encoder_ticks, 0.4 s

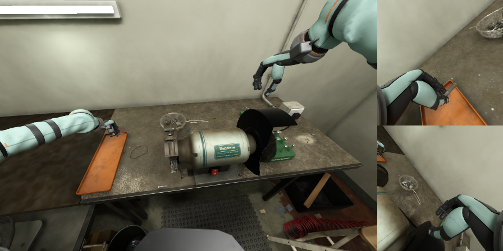R joints 83 72 -38 112 122 -110 77, 455 -205 373, 0 1 -100, 95 30 0, 28, tips 12 19 104, 18 60 105, 3 60 106. L joints 58 78 -70 87 82 -44 57, 553 402 57, 0 -15 -99, -99 -15 3, 3, tips 13 -31 104, 18 -47 105, 4 -47 105. Torso joints 323. Base. Head 2 40. Camera 103 2 549, 73 2 -68, 3 -100 0
2993,2872,1616,3318,3434,796,2924,28,12,19,104,18,60,105,3,60,106,2702,2931,1252,3041,2986,1547,2693,3,13,-31,104,18,-47,105,4,-47,105,323,0,0,2048,2068,2504

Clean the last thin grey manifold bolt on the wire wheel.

2992,2872,1616,3318,3433,796,2924,28,12,19,104,18,60,105,3,60,106,2701,2929,1252,3040,2983,1548,2694,0,14,-45,100,17,-38,102,4,-43,103,323,0,0,2048,2068,2504
